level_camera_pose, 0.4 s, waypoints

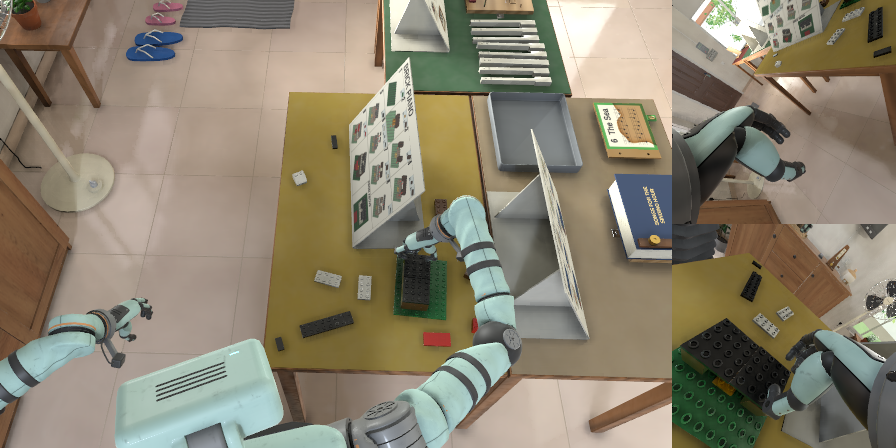R 195 1163 599, 5 99 -10, -99 6 12, 26, tips 13 12 92, 13 65 92, 5 36 62. L -419 1097 405, 0 100 0, -38 0 -92, 39, tips 12 -13 104, 18 -65 105, 3 -65 105. Base. Camera 2014, 0 86 52, 100 0 0
R549791400505599490401506512026t500500500i500500500m500500500 L395774351500600500462500408039t500500500i500500500m500500500 B500500500

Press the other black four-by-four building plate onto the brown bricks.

R549792400505599490401506512012t501509499i501490499 L395774352500600500462500408039i500499500m500499500 B500501499
